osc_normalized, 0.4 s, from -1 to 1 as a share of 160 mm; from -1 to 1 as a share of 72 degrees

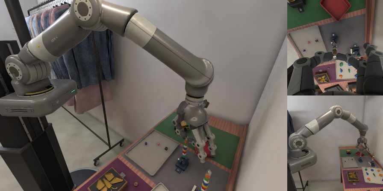R 739 -109 1036, 0 0 -100, 59 -80 0, 8, tips 0 -18 157, 30 95 176, 0 14 159, -30 94 176. Base. Camera 588 -534 1431, -6 90 -42, 100 6 0

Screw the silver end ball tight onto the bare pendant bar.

[0.000, 0.003, 0.002, 0.001, -0.001, 0.373, 0.79, 0.000, -0.060, 0.009, 0.000, 0.000, 0.000, 0.000, 0.071, 0.018, 0.000, 0.000, 0.000, 0.000, 0.000, 0.000]
